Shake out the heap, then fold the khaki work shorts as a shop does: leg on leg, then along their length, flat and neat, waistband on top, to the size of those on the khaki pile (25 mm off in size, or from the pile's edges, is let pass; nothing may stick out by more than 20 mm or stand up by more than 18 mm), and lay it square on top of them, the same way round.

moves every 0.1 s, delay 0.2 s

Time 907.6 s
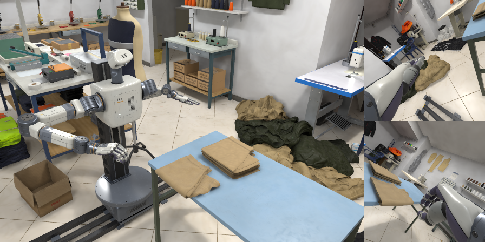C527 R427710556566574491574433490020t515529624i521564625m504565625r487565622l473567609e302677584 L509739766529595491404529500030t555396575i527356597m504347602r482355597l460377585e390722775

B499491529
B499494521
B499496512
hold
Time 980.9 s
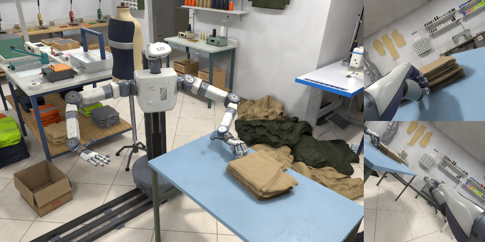C527 R387744581549579463563439453030t556604575i527644597m504654602r483642601l460624584e329681675 L584742603525569432457571556000t515463625i521452623m503448622r487436624l468447607e588705725

L529505528500494502500 B500499475
L528505527500494501500e508488522 B501499475
L528505528501495501500e508486522 B501499475
L528505526501495501500e508485521 B500499476
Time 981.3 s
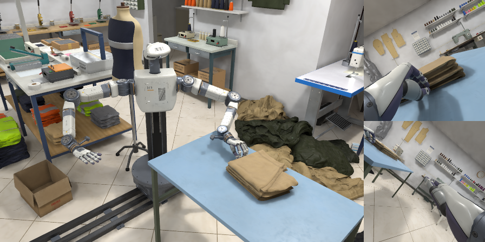C527 R374744586546579459559439448030t556604575i527644597m504654602r483642601l460624584e323681684 L584742603525569432456571556000t515463625i521452623m503448622r487435624l468447607e589702724

L527505527501495501500 B500500476
L527505526501495501500 B501500476
L527505525501495501500 B500499477
L526505525501495501500 B500499477
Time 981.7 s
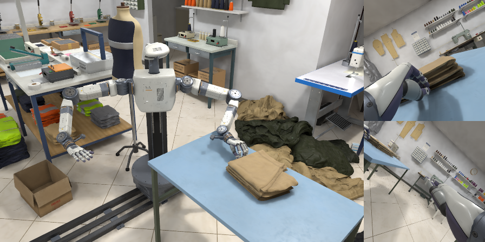C527 R363744591543579456556438444030t556604575i527644597m504654602r483642601l460624584e319681693 L584742603525569432457571556000t515463625i521452623m503448622r487435624l468447607e590696722

L525505525501495501500 B501500478
L525505524501495501500 B501500478
L524506523501495501500 B500499479
L523505523501495501500 B500499479
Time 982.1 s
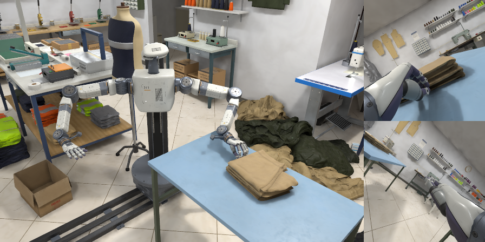C527 R352744598540579453552438440030t556604575i527644597m504654602r483642601l460624584e315681702 L585742603525569432457571556000t515463625i521452623m503448622r487436624l468447607e590692720

L522505522501495501500 B501500480
L522505522501496501500r500506498 B501500480
L522505521500496501500 B500499481
L520505520501496501500 B500499482
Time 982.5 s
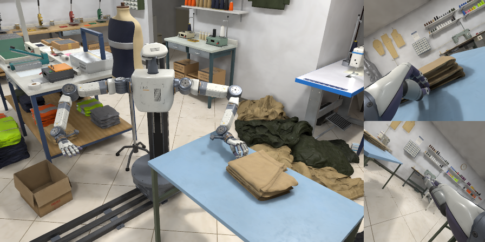C527 R343744604537579451548438437030t556604575i527644597m504654602r483642601l460624584e312681710 L584742603525569432457571556000t515463625i521452623m503448622r487436624l468447607e590687717

L520505519501496501500 B500500483
L519505519501496501500 B500500484
L519505519501496501500 B501500484
L518505518501496501500 B501500484
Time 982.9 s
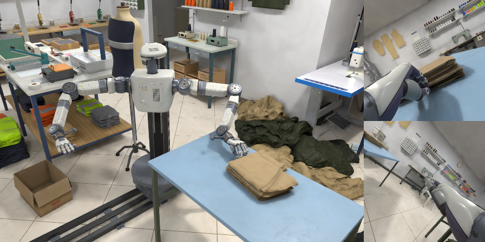C527 R335744609535579449545439435030t556604575i527644597m504654602r483642601l460624584e310681718 L584742603525569432457571556000t515463625i521452623m503448622r487435624l468447607e589682714

L517505516501497501500 B500499485
L515505515501497501500 B500499486
L514505514 B501500487
L514505513500497502500 B500500488
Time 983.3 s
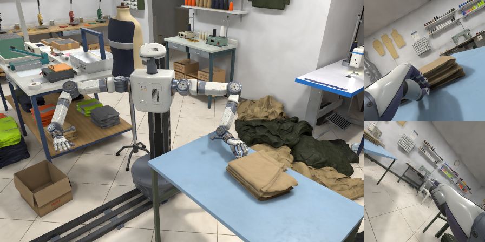C527 R329744614532579448542439433030t556604575i527644597m504654602r483642601l460624584e308681724 L584742603525569432457571556000t515463625i521452623m503448622r487435624l468447607e588678712

L513505512 B500500489
L512505513501497501500 B500500490
L512505511 B500499491
L510505510501498501500 B500500491
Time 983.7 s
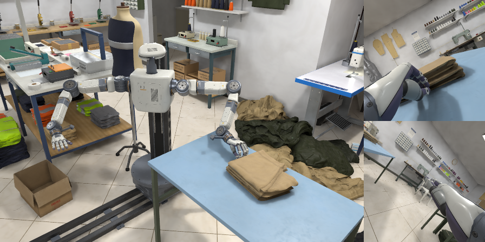C527 R324744619530579446539438432030t556604575i527644597m504654602r483642601l460624584e308681729 L585742603525569432457571556000t515463625i521452623m503448622r487436624l468447607e587675709

L509504510501498501500 B501500492
L509505508 B500500493
L507505507501498501500 B500500494
L506505506 B500500495
